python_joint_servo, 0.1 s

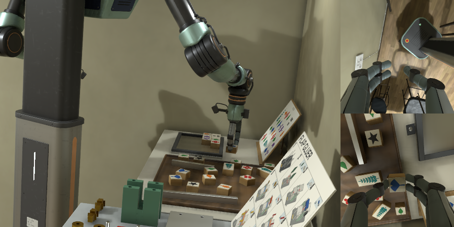R joints -19 41 98 40 -77 -9, 323 -437 77, 0 1 -100, 97 25 0, 31, tips 0 -24 145, 12 24 146, -12 24 146. L joints -36 -3 129 -3 -93 33, 220 229 119, 0 0 -100, -82 -58 0, 25, tips 0 22 145, 12 -21 146, -12 -21 146. Torso joints 894. Base. Camera -1356 -1098 560, 86 47 -21, 49 -87 9
right.servo_j([-0.331, 0.713, 1.712, 0.692, -1.348, -0.156])
right.gripper.move(0.031)
right.move_thumb(0.000, -0.024, 0.145)
right.move_index(0.012, 0.024, 0.146)
right.move_middle(-0.012, 0.024, 0.146)
left.servo_j([-0.637, -0.061, 2.256, -0.053, -1.620, 0.574])
left.gripper.move(0.025)
left.move_thumb(0.000, 0.022, 0.145)
left.move_index(0.012, -0.021, 0.146)
left.move_middle(-0.012, -0.021, 0.146)
torso.move(0.894)
base.move(0.000, 0.000, 0.000)

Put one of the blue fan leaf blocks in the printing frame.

right.servo_j([-0.183, 0.485, 1.694, 0.484, -1.497, -0.245])
right.gripper.move(0.016)
right.move_thumb(0.000, -0.015, 0.142)
right.move_index(0.012, 0.017, 0.144)
right.move_middle(-0.012, 0.017, 0.144)
left.servo_j([-0.637, -0.059, 2.255, -0.051, -1.620, 0.576])
left.gripper.move(0.026)
left.move_thumb(0.000, 0.023, 0.145)
